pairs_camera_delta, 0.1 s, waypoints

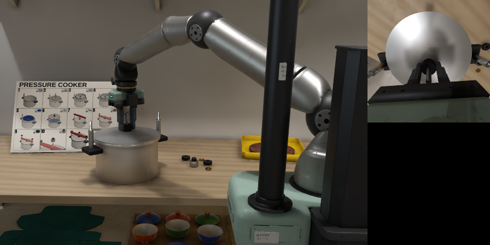R -190 12 1351, -2 97 23, 78 -13 62, 33. Base. Camera 498, 2 -97 -23

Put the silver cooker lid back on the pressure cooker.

position x=+0 y=+0 z=+0 grip=+21 | base forward=+0 left=+0 turn_left=+0.0
